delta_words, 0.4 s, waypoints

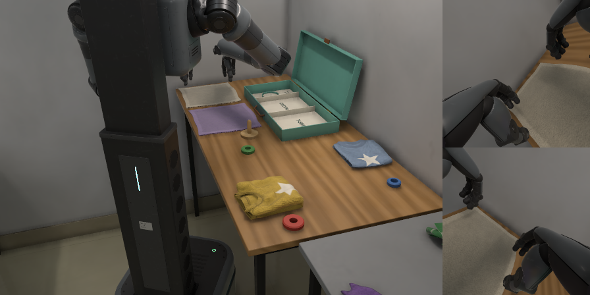R 1 629 1813, 0 100 1, -20 -1 98, 52, tips 17 12 123, 27 81 125, 6 81 124, -16 82 121. L -190 632 1802, 1 100 -1, -12 -1 -99, 51, tips 17 -13 123, 27 -81 125, 6 -81 125, -16 -81 121. Base. Camera 725, -3 48 88, 100 5 0

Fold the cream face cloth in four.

R left 4 down 21 away 27 ccw 1 open 1t500500500i500500500m500500500r500500500 L right 7 down 19 away 1 ccw 14 close 1t500500500i500500500m500500500r500500500 B500500500
